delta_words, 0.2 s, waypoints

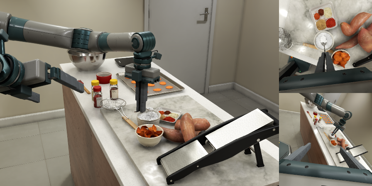R -220 324 770, 34 58 74, 93 -30 -20, 128. L 7 520 1084, -2 100 -4, 82 0 -58, 6. Camera 1558, 0 39 92, 100 0 0

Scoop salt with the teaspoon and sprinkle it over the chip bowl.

R right 0 tipaway 0 L left 2 down 7 near 3 tipaway 8 tipright 5 close 6
